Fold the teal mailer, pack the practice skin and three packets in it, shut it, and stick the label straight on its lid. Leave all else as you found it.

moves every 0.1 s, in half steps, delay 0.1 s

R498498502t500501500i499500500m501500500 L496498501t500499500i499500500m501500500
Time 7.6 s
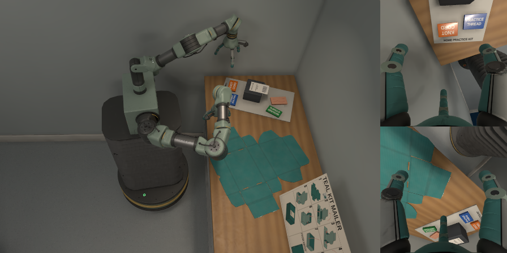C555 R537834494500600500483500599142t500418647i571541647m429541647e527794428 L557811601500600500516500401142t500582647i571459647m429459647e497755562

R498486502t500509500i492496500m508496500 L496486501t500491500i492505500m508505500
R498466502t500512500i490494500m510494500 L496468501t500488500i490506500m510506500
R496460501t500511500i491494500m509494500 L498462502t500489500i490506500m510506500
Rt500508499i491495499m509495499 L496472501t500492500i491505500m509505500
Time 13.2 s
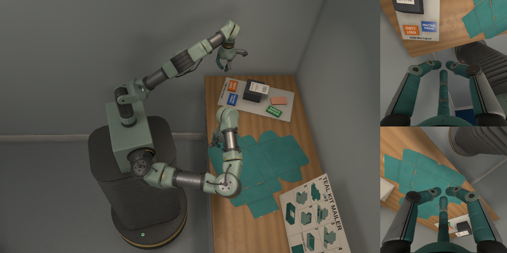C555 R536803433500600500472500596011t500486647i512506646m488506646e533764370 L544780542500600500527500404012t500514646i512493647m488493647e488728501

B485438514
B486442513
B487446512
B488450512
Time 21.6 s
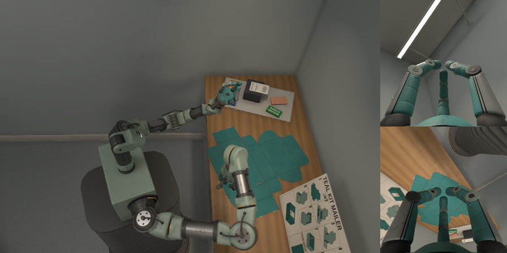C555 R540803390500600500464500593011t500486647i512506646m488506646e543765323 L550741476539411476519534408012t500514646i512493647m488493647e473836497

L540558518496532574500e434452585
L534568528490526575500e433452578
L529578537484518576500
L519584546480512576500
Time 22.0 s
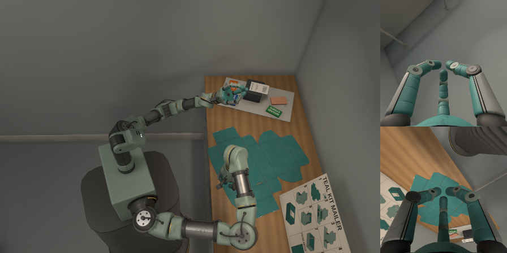C555 R540803390500600500464500593011t500486647i512506646m488506646e543764323 L558753479568434468487533406012t500514646i512493647m488493647e462830511

L512590554474504575500e428450561
L502594563470498572500e426446557
L495600572469490570500e427450549
L489602581469480568500e435450542
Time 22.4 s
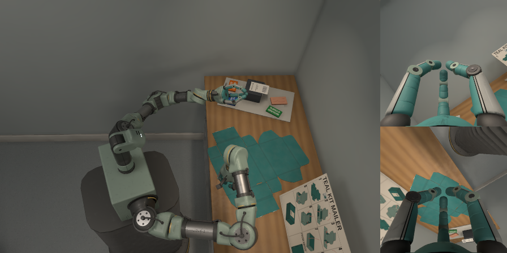C555 R540803390500600500464500593011t500486647i512506646m488506646e543764323 L561769489589464473475510404012t500514646i512493647m488493647e449822521

L491602584476472563500e446454534
L495594580487466555500e471468520
L505584568503466547500e497484506
L518574551520470542500e523500494
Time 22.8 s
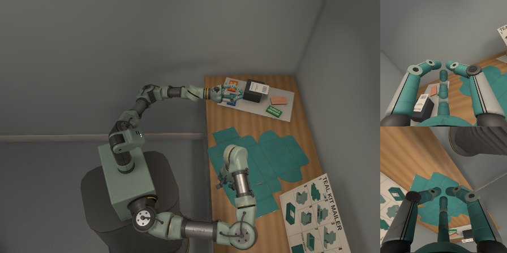C555 R540803390500600500464500593011t500486647i512506646m488506646e543765323 L561787503600495492491491401012t500514646i512493647m488493647e439815527

L527566535533474538500e543510485
L533562519541482537500e558516477
L535558510545488537500e563520472
L534554501547494538500e568520466
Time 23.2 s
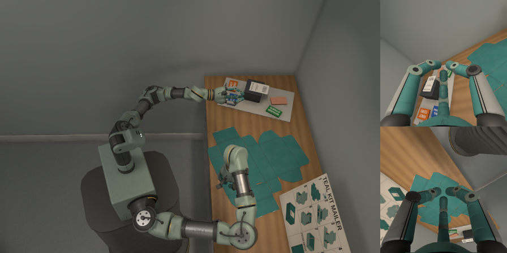C555 R540803390500600500464500593011t500486647i512506646m488506646e543765323 L566800510598517507505509401012t500514646i512493647m488493647e444816526

L529552494549498538500e568518464
L526550488547502538500e567518462
L521548483544506539500e565516462
L517546480542508539500e561514461
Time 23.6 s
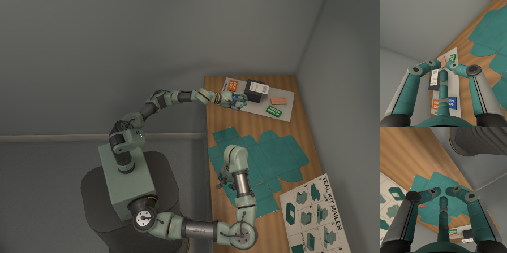C555 R540803390500600500464500593011t500486647i512506646m488506646e543764323 L571810510592535515501537407012t500514646i512493647m488493647e454819520

L514544478540512539500e557512460
L512542476539514537500e555512460
L508538473537518536500e551510461
L506534473535518534500e549508461
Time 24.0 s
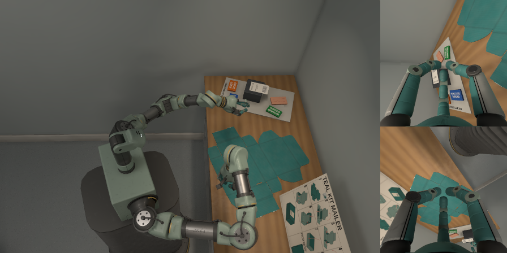C555 R540803390500600500464500593011t500486647i512506646m488506646e543764323 L573818507584551519485556418012t500514646i512493647m488493647e463821514

L504530472533520534500e546506463
L502526472531520531500e542506462
L500524472528522531500e540506464
L498522473526522528500e536504465
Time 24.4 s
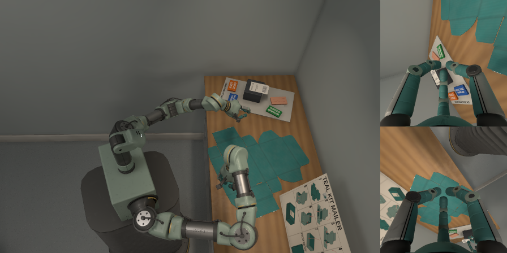C555 R540803390500600500464500593011t500486647i512506646m488506646e543765323 L574824502575562520464565433012t500514646i512493647m488493647e470823509

L496520473524522526500e536502467
L496518475523520524500e531502469
L496514477521520522500e529502470
L497512479519518521500e527500472
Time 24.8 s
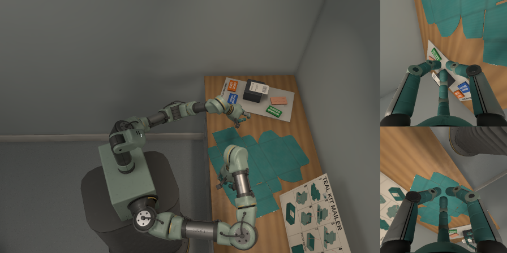C555 R540803390500600500464500593011t500486647i512506646m488506646e543764323 L574828498568570521446567448012t500514646i512493647m488493647e476823503

L497510479517518519500e526500474
L497508481516516517500e524498477
L495506483514516514500e520500479
L496504485512514514500e517498482
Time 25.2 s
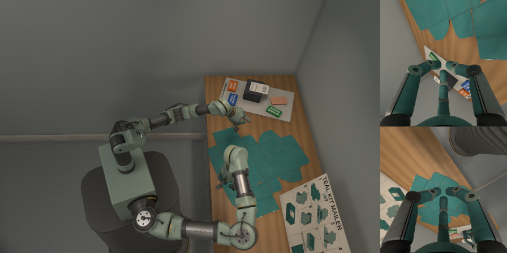C555 R540803390500600500464500593011t500486647i512506646m488506646e543765323 L574831495562575521435565461012t500514646i512493647m488493647e479824499

L496504487510512512500e515498484
L496502489509510509500e512498486
L495500491507508507500e510500487
hold
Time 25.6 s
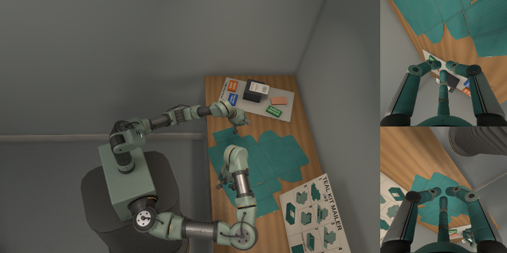C555 R540803390500600500464500593011t500486647i512506646m488506646e543764323 L573832493559578521428562470012t500514646i512493647m488493647e481824497

L497500495
L498498498502502500500
hold
hold
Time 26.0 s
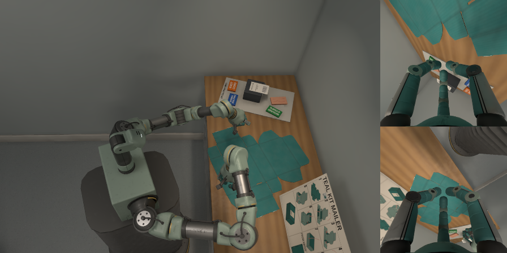C555 R540803390500600500464500593011t500486647i512506646m488506646e543764323 L573832492558579522426562472012t500514646i512493647m488493647e482824496

L496496499500500500500
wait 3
R496500501502498500500
R495502503502494502500
R495504507505490505500
